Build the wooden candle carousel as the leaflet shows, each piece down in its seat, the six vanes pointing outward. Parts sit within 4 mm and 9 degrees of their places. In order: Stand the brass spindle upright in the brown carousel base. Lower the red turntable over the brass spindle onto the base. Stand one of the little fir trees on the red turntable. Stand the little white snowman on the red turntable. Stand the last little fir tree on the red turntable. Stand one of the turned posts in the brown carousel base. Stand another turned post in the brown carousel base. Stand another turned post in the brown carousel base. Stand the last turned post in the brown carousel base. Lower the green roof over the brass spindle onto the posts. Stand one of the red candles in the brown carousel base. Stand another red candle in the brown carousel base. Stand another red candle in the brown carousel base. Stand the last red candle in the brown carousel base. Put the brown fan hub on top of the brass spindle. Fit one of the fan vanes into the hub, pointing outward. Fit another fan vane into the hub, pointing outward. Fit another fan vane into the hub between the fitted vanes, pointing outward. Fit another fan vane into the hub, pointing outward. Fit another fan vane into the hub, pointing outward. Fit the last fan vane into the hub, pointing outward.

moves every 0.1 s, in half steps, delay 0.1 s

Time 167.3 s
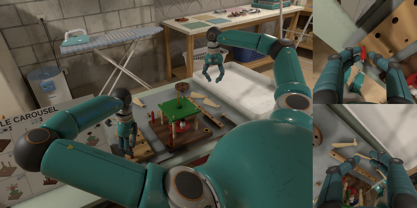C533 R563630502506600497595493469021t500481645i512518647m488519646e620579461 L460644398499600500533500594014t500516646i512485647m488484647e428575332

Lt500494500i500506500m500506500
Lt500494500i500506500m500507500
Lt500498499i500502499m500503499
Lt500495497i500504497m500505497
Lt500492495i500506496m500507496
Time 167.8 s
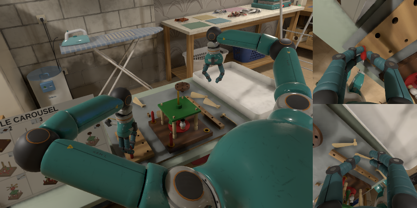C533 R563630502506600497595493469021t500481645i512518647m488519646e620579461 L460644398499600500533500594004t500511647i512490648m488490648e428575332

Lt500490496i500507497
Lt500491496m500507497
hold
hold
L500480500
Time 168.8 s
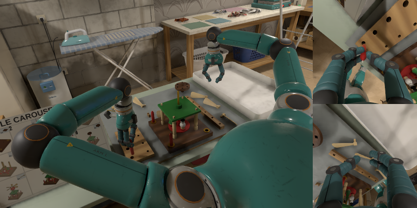C533 R563630502506600497595493468021t500481645i512518647m488519646e620579461 L462634398500600500536500593002t500510645i512491646m488490647e430571331

L592456502494528494500
L604466508494526494500e533470559
L608476514496522494500e541472569
L608482520498520494500e545478573
L608488524498518496500e553480577
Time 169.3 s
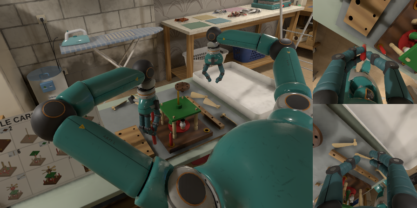C533 R563630502506600497595493469021t500481645i512518647m488519646e620579461 L487622400505600495557502582002t500510645i512491646m488490647e437564345

L608492528500516498500e561482577
L609494534502514498500e567486575
L607496538502514498500e575488575
L603500544502512500500e581492571
L599504550504510502500e587498567
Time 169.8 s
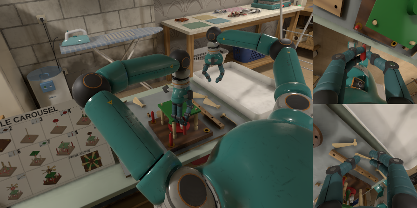C533 R563629502506600497595493469021t500481645i512518647m488519646e620579461 L517620409506600493569501573002t500510645i512491646m488490647e455559367

L593514560506510504500e591506563
L583526567506508504500e589514557
L559544565506506506500
L535556559508506506500
L515554538
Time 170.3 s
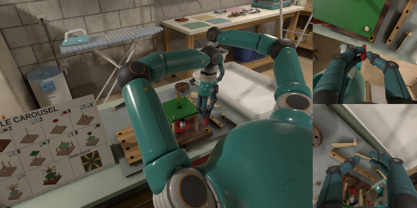C533 R563630502506600497595493469021t500481645i512518647m488519646e620579461 L539624424502600496574501567002t500510645i512491646m488490647e479562384

L504542518504500502500
L498524506
hold
hold
hold
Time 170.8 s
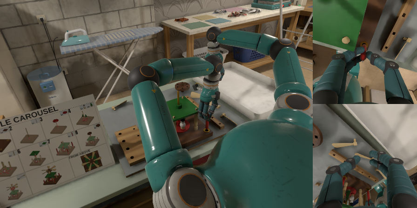C533 R563630502506600497595493469021t500481645i512518647m488519646e620579461 L542635431499600499575501566002t500510645i512491646m488490647e483566388

L500506498496500498500
L502512498492500498500
L502514500
L500510502
L500510500
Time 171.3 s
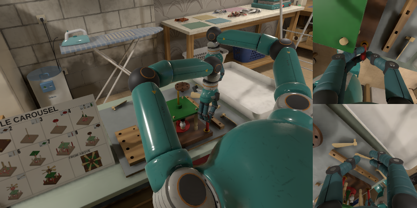C533 R563630502506600497595493469021t500481645i512518647m488519646e620579461 L542637431500600496575503566002t500510645i512491646m488490647e483568389

L500510500
hold
hold
hold
L500498498
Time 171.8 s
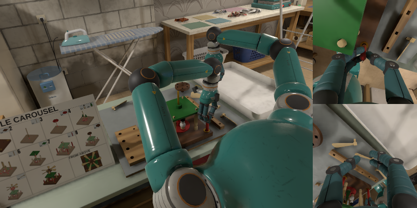C533 R563630502506600497595493468021t500481645i512518647m488519646e620579461 L542638431500600496575503566002t500510645i512491646m488490647e483569389

L500490498
L500490500
hold
hold
hold
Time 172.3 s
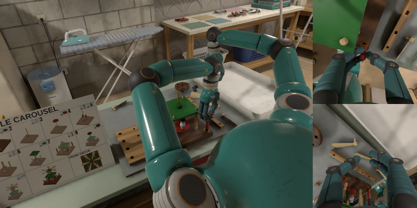C533 R563630502506600497595493469021t500481645i512518647m488519646e620579461 L542636431500600496575503566002t500510645i512491646m488490647e483568389

L500504502496500498500
L500508502494500498500
L500512500494500498500
L500510500
L500506500t500493497m500508497
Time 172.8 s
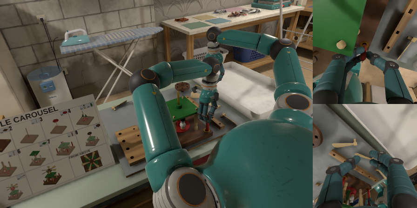C533 R563630502506600497595493469021t500481645i512518647m488519646e620579461 L542638431501600493575504566002t500510645i512491646m488490647e483570390

hold
hold
L500498498
L500490498
hold
hold
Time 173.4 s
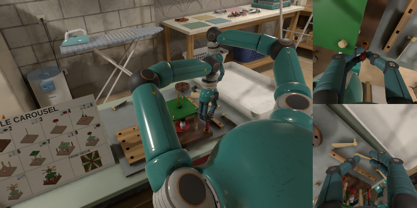C533 R563630502506600497595493469021t500481645i512518647m488519646e620579461 L542637431501600492575504566002t500510645i512491646m488490647e483570390

hold
L500502500498500498500
L500504502
L500508502498500498500
L502510500
hold
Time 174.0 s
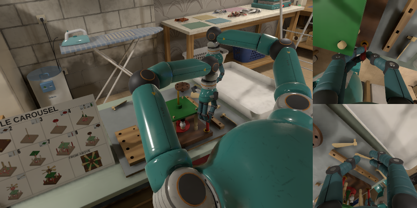C533 R563630502506600497595493469021t500481645i512518647m488519646e620579461 L542637431502600491575504565002t500510645i512491646m488490647e483571390

L500504500
hold
hold
L500496500
L500488500
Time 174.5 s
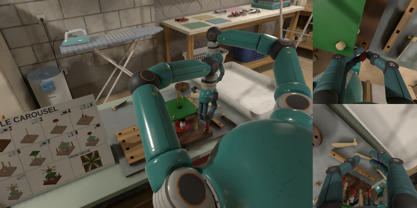C533 R563630502506600497595493469021t500481645i512518647m488519646e620579461 L542638431503600491576504565002t500510645i512491646m488490647e483571390

L500488500
hold
hold
hold
L500506500498500498500
L500510500494500496500
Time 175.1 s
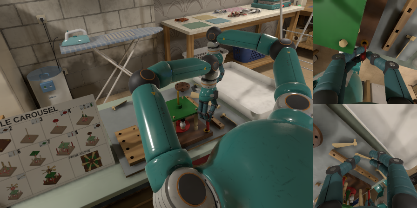C533 R563630502506600497595493469021t500481645i512518647m488519646e620579461 L542636431503600491575504565002t500510645i512491646m488490647e483570390

L500512500
L500510500
L500506498
hold
hold
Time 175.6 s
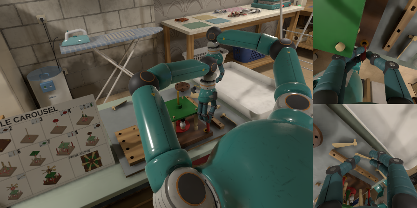C533 R563629502506600497595493469021t500481645i512518647m488519646e620579461 L542638431504599488576504565002t500510645i512491646m488490647e483572390

hold
L500498500
L498490500
L500490500
hold
hold
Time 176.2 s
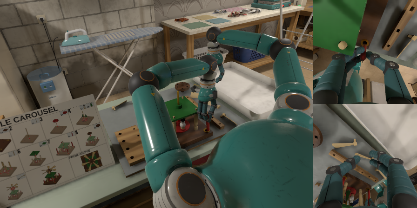C533 R563630502506600497595493469021t500481645i512518647m488519646e620579461 L542636431504599488576504565002t500510645i512491646m488490647e483572390

hold
L500504500498500498500
L500506500496500496500
L498508502
L500510502
hold
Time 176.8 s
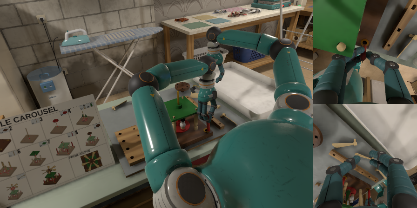C533 R563630502506600497595493469021t500481645i512518647m488519646e620579461 L542637431506599486576504565002t500510645i512491646m488490647e482573391

hold
hold
L498496500
L498488500
L500488500
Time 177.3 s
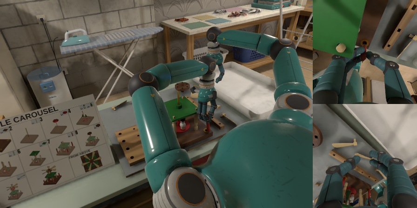C533 R563630502506600497595493469021t500481645i512518647m488519646e620579461 L542637431506599486576504565002t500510645i512491646m488490647e482573391

hold
hold
hold
L500502500506500504500
L502502498512502510500e510478494
L502500498514502512500i500505498m500509496
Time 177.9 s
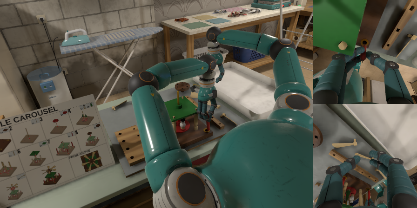C533 R563630502506600497595493469021t500481645i512518647m488519646e620579461 L542636431505599488576504565002t500510645i512491646m488490647e482572390

L502500498512500510500
L500502500508500506500
hold
hold
hold
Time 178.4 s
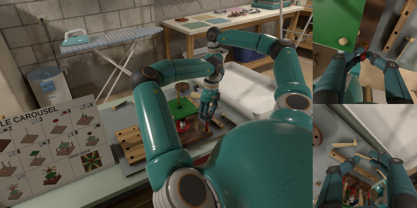C533 R563630502506600497595493469021t500481645i512518647m488519646e620579461 L542636431498600497576504565002t500510645i512491646m488490646e484568389

L500504500
L500510500502500502500
L500512498
L500510500
L500506500
L500502500
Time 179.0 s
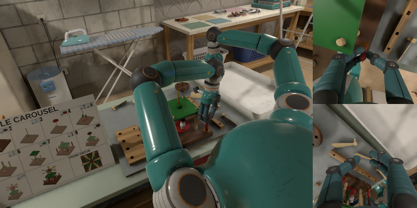C533 R563630502506600497595493469021t500481645i512518647m488519646e620579461 L542639431497600498576504565002t500510645i512491646m488490646e484568389

hold
hold
L500508500
L500516500
L500520500
L500518500
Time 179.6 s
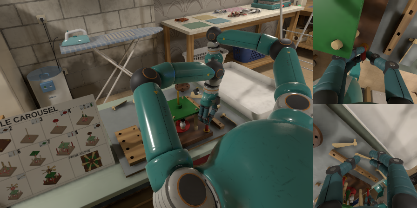C533 R563630502506600497595493469021t500481645i512518647m488519646e620579461 L542641431497600498576504565002t500510645i512491646m488490646e484569390

L500512500
hold
hold
L500502500498500498500t500496499i500503499m500504498
Lt500499500i500501500m500501500
L500502500500500500500t500502500i500498500m500499500
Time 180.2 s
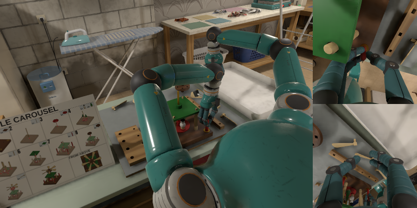C533 R563630502506600497595493469021t500481645i512518647m488519646e620579461 L542643431497600498576504565002t500510645i512491646m488490646e484570390

Lt500503500i500497500m500497500
Lt500504500i500496500m500496500
Lt500507500i500491500m500492500
Li500490500m500492500
Li500493500m500495500
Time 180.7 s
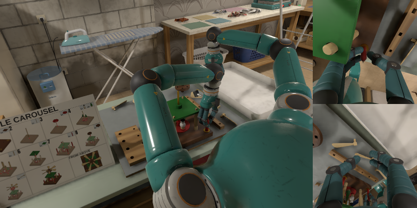C533 R563630502506600497595493469021t500481645i512518647m488519646e620579461 L542643431497600498576504565011t500515645i512487646m488486647e484571390

Lt500502500i500498500
hold
hold
hold
hold
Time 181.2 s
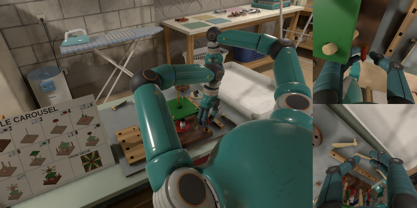C533 R563630502506600497595493469021t500481645i512518647m488519646e620579461 L542643431497600498576504565021t500519645i512481646m488481647e484571390

hold
R490502508504518502500t500497500i500503500m500503501 L500476500
R478504516506538504500t500489500i500511500m500511501 L500452498
R464508527506556508500t500481500i500519500m500519500 L498438488498498498500
R451510537508568512500t500475500i500525500m500525500 L496434474496494494500
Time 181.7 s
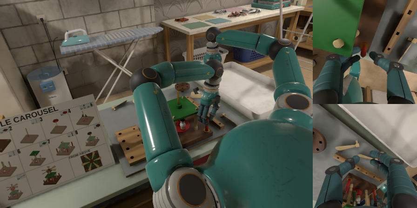C533 R561630504505600498589495455027t500477645i512521647m488522647e619580461 L542638431497600498576504565021t500519645i512482646m488481647e484568389

R437512549508578514500t500473500i500528500m500528500 L479432452494492490500e453462465
R427514555506584514500t500477500i500525500m500524500 L461434431492490486500e429462451
R421516557504586516500t500485499i500516499 L445440421492490486500
R423518557502586518500t500492500 L437450419494492490500
R429522555500586520500t500497500 L431456417494494492500
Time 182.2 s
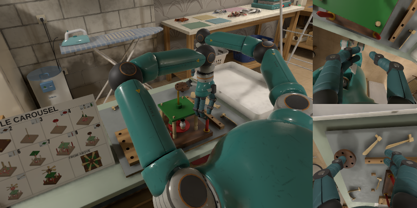C533 R545633515495600504544506410092t500445646i512554648m488554647e603582465 L537622419506600494572500570021t500519645i512482646m488481647e470559378

R435524549498586522500e436514501 L427460417
R449528537498580522500 L425462419496498498500
R464528527496570520500 L425462419e435490411
R482526516496554516500 L425464419498502502500e442494407
R492516508498538512500 L425462421500504506500e448498407
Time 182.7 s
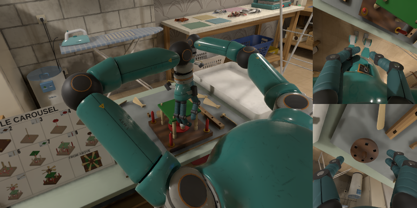C533 R527641528481597513461504408101t500440646i512559647m488558647e588587465 L516609394512599492569498573021t500519645i512482646m488481647e448556356

R498508502498520506500 L425460423502506508500e456500407
R500504500 L423460427504508512500e464502407
L425462433504510514500e473506414
R500500500 L431464443504510514500e479508424
L447472459504510512500e487506444
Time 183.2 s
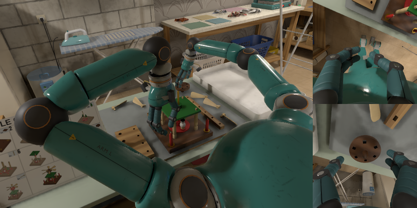C533 R525643529479597515445501417101t500440646i512559647m488558647e589588466 L495598373503600495573501568021t500519645i512482646m488481647e437556330

L464480475502508508500
L480490488
L494498498500500502500
hold
hold
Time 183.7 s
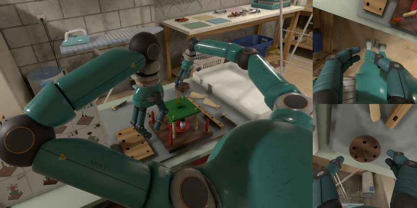C533 R525643529478597515445501416101t500440646i512559647m488558647e589588466 L487594367497600497576504565021t500519645i512482646m488481647e435557321

R498512500
R496526502
R496532502502500502500
R498528502
R498526502500500500500
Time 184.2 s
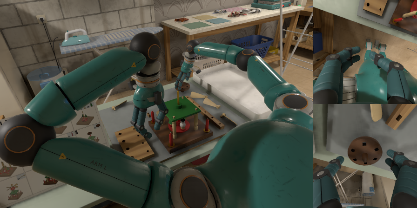C533 R525647530478596515445501416101t500440646i512559647m488558647e589590466 L487594367497600497576504565021t500519645i512482646m488481647e435557321

R496522502
hold
R500504500
Rt500506500i500496500m500497500
Rt500507500i500495500m500496500
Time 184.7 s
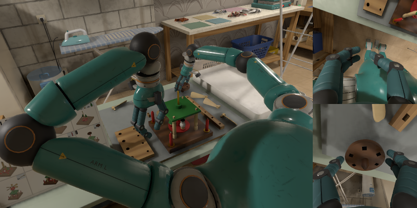C533 R524652530478596515445501416101t500440646i512559647m488558647e588592466 L487594367497600497576504565021t500519645i512482646m488481647e435557321

Ri500495500
Rt500502500i500495500m500496500
Ri500495500m500496500
Rt500501500i500495500m500496500
Rt500502500i500495500m500496500
Rt500503500i500499500m500496500
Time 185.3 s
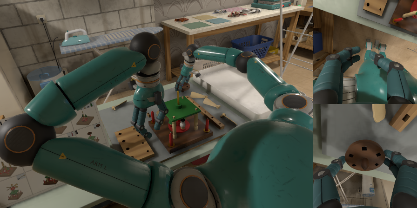C533 R524652530478596515445501416088t500446646i512551646m488552647e589592466 L487594367497600497576504565021t500519645i512482646m488481647e435557321

Rt500499500m500496500
Rm500501500
Rt500506500i500494500m500497500
Rt500513500i500489500m500491500
Rt500518500i500486500m500487500
Ri500486500
Rt500517499i500485500m500486500
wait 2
R500478500
R500456500500498500500
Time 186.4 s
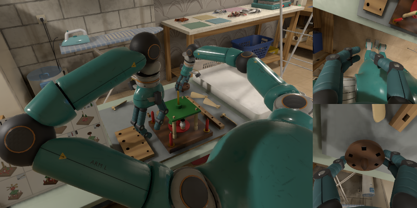C533 R524651530478596515445501416083t500449646i512549646m488549647e589592466 L487594367497600497576504565021t500519645i512482646m488481647e435557321

R500442494500492500500
R500438482500482498500
R501430460502470498500
R501422438502462498500
R501420420500462498500
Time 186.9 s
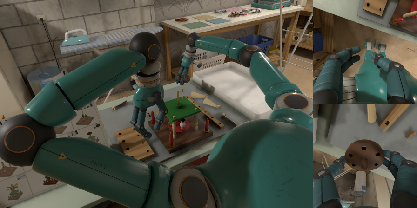C533 R525634524477596512460502408083t500449646i512549646m488548647e591585465 L487594367497600497576504565021t500519645i512482646m488481647e435557321

R497424410500466498500
R494428404500468498500
R492432402500470498500
R490436398498472498500e524462484
R488440396498474498500e514466486
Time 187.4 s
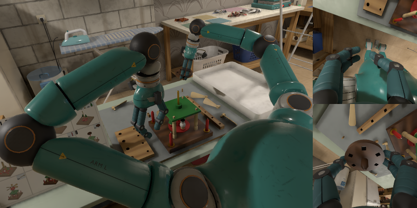C533 R524614499475597506490504401083t500449646i512549646m488548647e603575463 L487594367497600497576504565021t500519645i512482646m488481647e435557321

R484442394498474500500e508472488
R482444394498476500500
R480446394498476500500
R478452392498476500500
R474456390498474500500
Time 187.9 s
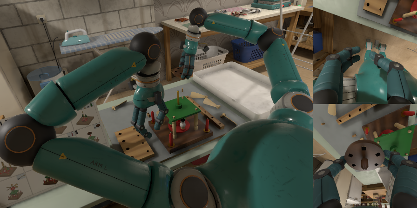C533 R520599469475597500514503401083t500449646i512549646m488548647e605567459 L487594367497600497576504565021t500519645i512482646m488481647e435557321

R472460392498472500500
R472470400498468502500
R475484412496468502500
R479506444496476502500
R488524476498484500500e492504502
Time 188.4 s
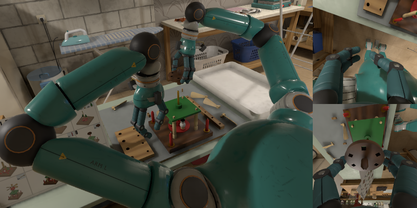C533 R513592443475597491540502408083t500449646i512549646m488548647e598562457 L487594367497600497576504565021t500519645i512482646m488481647e435557321

R494520496
hold
hold
hold
R500508500
R500516500
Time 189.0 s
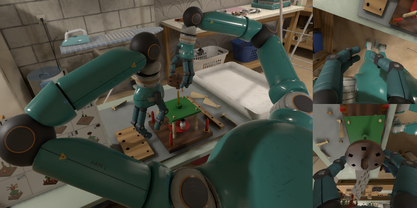C533 R512595441476596490544501410083t500449646i512549646m488548647e596562457 L487594367497600497576504565021t500519645i512482646m488481647e435557321

R500516500
R500512500
R500510498
R500508498
R500506500
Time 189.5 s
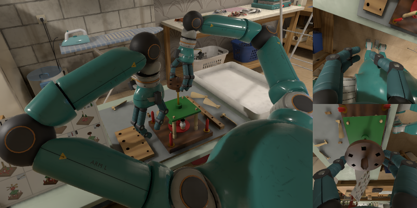C533 R512598441476596490544501410083t500449646i512549646m488548647e597564458 L487594367497600497576504565021t500519645i512482646m488481647e435557321

hold
R500500500500498500500
hold
hold
R500510500
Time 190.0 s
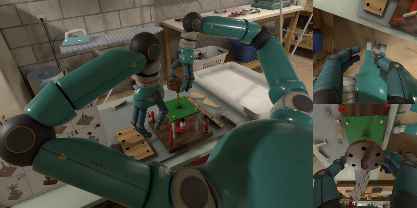C533 R512599441476596490545501411083t500449646i512549646m488548647e597564458 L487594367497600497576504565021t500519645i512482646m488481647e435557321

R502520500
R502522500
R500518500
R500516500
R500514500
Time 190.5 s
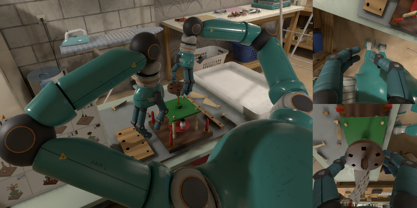C533 R512604441476597489545501411083t500449646i512549646m488548647e598566459 L487594367497600497576504565021t500519645i512482646m488481647e435557321

R500508500
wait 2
R500502500t500509500i500493500m500494500
Rt500501500i500500501m500500501
Rt500499500i500502500m500502500
Rt500497500i500503500m500503500
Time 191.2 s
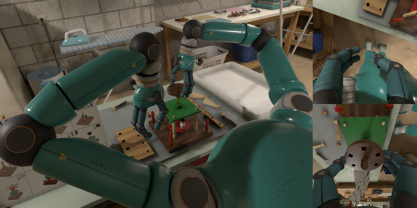C533 R512605441476596489545501411083t500448645i512549646m488549647e598567459 L487594367497600497576504565021t500519645i512482646m488481647e435557321

Rt500496500i500503500m500503500
Rt500492500i500507500m500507500
Ri500507500m500507500
Rt500496500
Rm500503499
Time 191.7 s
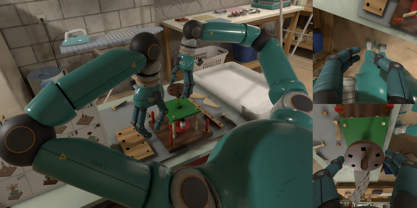C533 R512606441476596489545501411098t500441646i512556647m488556647e598567459 L487594367497600497576504565021t500519645i512482646m488481647e435557321

hold
Ri500501500
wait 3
R504476502
R508452504500496500500t500505500i500496500m500495500
R512446506504482500500t500513500i500489500m500487500
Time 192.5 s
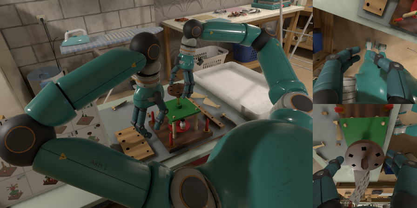C533 R512604441476597489545501411102t500440646i512559647m488559646e598566459 L487594367497600497576504565021t500519645i512482646m488481647e435557321

R522458514508464500500t500512500i500488500
R541482535512444500500i500488500m500488500e522504502
R559506559514432500500t500504500i500488500m500488500e540520507
R569528575514430500500t500503500i500488500m500488500e550530509
R569542581512434498500t500505500i500488500m500488500
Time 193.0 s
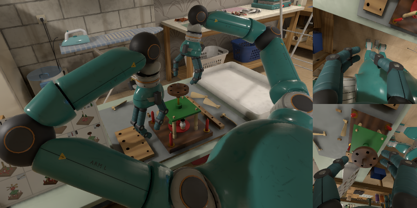C533 R521596449480597488576508435075t500452646i512544647m488543646e603566459 L487594367497600497576504565021t500519645i512482646m488481647e435557321

R567552581512440498500t500508500i500488500m500488500
R565558581512444500500t500509500i500488500m500488500
R563564577512446498500t500511500i500488500m500488500
R559568575512446498500t500512500i500488500m500489500
R555574573512444498500t500512500i500494500m500495500
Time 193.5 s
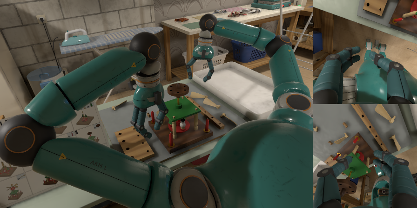C533 R538608469487598489598511482050t500461646i512529647m488528647e616576461 L487594367497600497576504565021t500519645i512482646m488481647e435557321

R553580571512444496500t500512500i500495500m500496500
R547584565512442494500t500502499i500497499e520522500
R543586559512440494500t500509497i500490497m500490498
R537580547512442494500t500503500i500499500m500499500
R529570534510446494500t500511497i500494498m500494498
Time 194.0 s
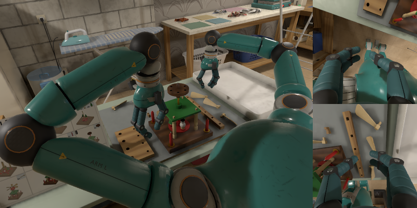C533 R553632490496600494591506541026t500475645i512518646m488518646e623584461 L487594367497600497576504565021t500519645i512482646m488481647e435557321

R516550522508458496500t500500501i500504501m500503501
R510532512506470496500t500502500i500499500m500499500
R506516504t500498502i500504501m500504501
R502506500502496500500
R500500500
